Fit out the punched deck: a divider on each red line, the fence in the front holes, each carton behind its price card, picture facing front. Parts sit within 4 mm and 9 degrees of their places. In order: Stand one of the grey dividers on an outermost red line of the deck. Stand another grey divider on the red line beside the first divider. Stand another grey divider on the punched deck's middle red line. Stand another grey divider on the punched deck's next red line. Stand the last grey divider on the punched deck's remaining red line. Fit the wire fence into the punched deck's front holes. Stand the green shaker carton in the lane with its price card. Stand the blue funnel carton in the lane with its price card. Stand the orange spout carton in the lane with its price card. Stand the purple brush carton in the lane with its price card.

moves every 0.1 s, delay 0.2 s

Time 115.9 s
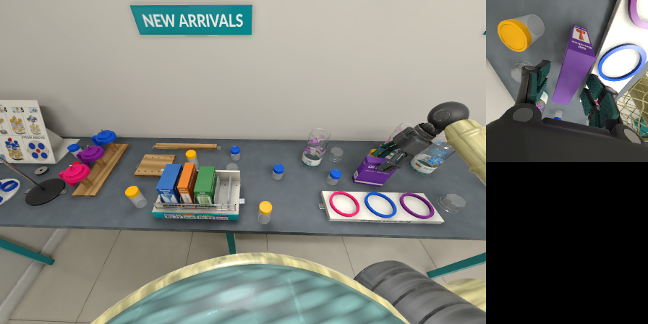C547 R642633377469595506480500402066e678608259

hold
hold
R499499500500500500466
hold
R498500499
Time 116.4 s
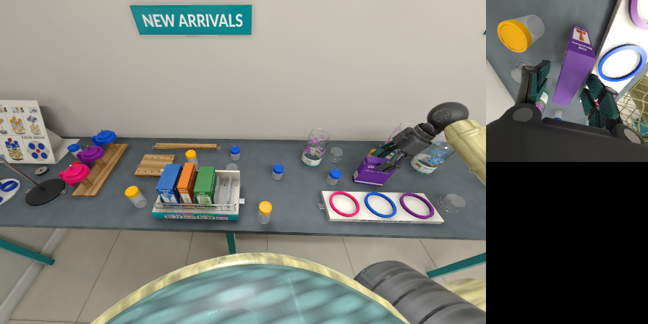C547 R642634378469595506480500402066e678608259

hold
hold
hold
R498497500
R499490500
R496479499500501500500
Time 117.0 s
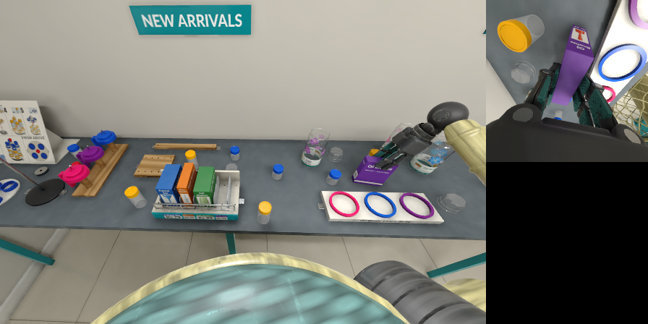C547 R641634377469595506480500402033e677608259

R491466498
R481460496500503500500e501494509
R469461495500506500500e500495510
R458467494500509500500e500494510
R451473493500512500500e501494507
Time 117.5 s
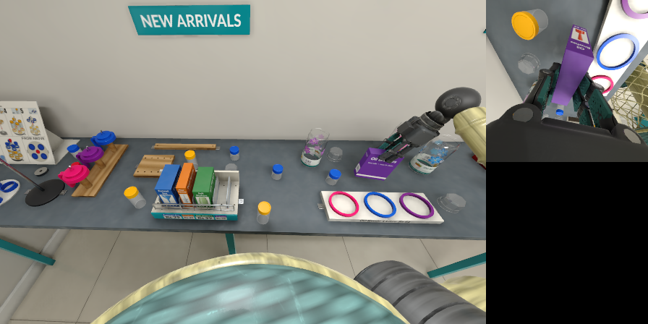C547 R637620377469595507478500403033e677605261

R448480492500514500500e501494506
R447484492500514501500e501492506
R447487492500514501500e501491507
R447490493499515501500e501490510
R448493493499515501500
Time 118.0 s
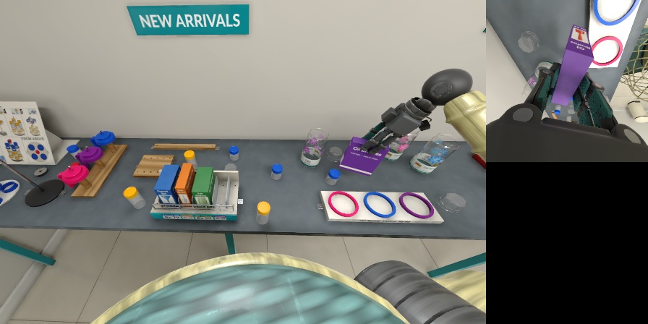C547 R611607373472595514456501410033e677599267

R449495493500515501500
R449497493500515501500
R450498493500514501500
R452500494500514501500
R453500494500515502500
